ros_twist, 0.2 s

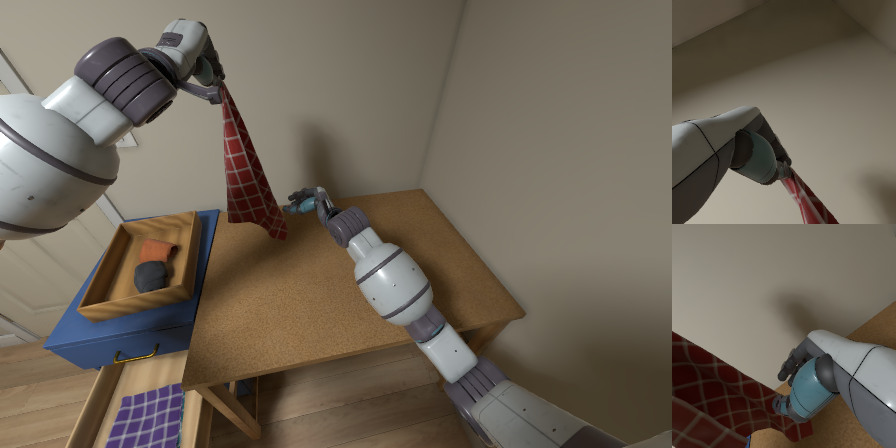R 818 -7 1030, 44 83 -35, 88 -47 -1, 27, tips 21 35 153, 30 81 155, 6 82 155. L 835 114 1387, 80 -15 -58, -57 11 -81, 0, tips 18 -49 154, 26 -62 154, 6 -61 154. Base. Head -12 41. Camera 164 -16 1507, 74 -15 -66, -20 -98 0

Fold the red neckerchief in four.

right_twist: {linear: {x: -0.019, y: -0.057, z: 0.012}, angular: {x: 0.22, y: -0.14, z: 0.11}}
right_gripper: {position: 0.029}
right_thumb: {thumb_x: 0.000, thumb_y: -0.006, thumb_z: 0.000}
right_index: {index_x: 0.000, index_y: 0.006, index_z: 0.000}
right_middle: {middle_x: 0.000, middle_y: 0.010, middle_z: 0.000}
left_twist: {linear: {x: 0.000, y: 0.000, z: 0.000}, angular: {x: 0.00, y: 0.00, z: 0.00}}
left_gripper: {position: 0.000}
left_thumb: {thumb_x: 0.000, thumb_y: 0.000, thumb_z: 0.000}
left_index: {index_x: 0.000, index_y: 0.000, index_z: 0.000}
left_middle: {middle_x: 0.000, middle_y: 0.000, middle_z: 0.000}
cmd_vel: {linear: {x: 0.000, y: 0.000}, angular: {z: 0.00}}
head: {pan: 0.00, tilt: 0.00}
